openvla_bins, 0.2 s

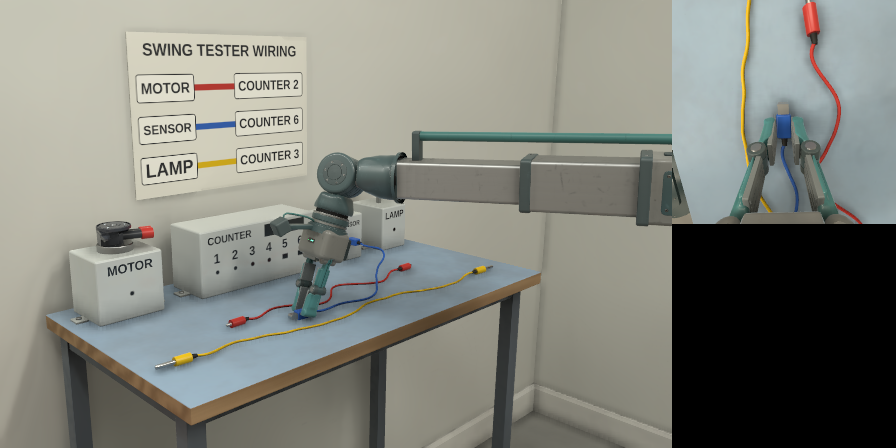R -51 138 1180, -28 96 2, -60 -19 78, 15. Base. Camera 426, 0 -97 -23

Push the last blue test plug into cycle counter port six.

128 120 127 128 131 129 0 128 128 128
